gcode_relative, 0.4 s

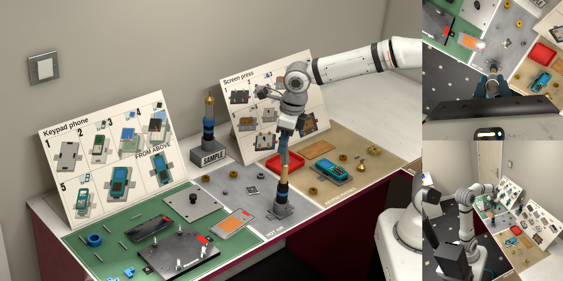R 471 -110 239, 9 -2 -100, -26 -97 0, 24. Base. Camera 657 1407 1223, 1 -84 -54, -100 -3 3

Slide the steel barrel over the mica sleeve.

G91 G1 X-1.0 Y-0.6 Z-10.7 A0.0 B0.0 C0.0 S0.9
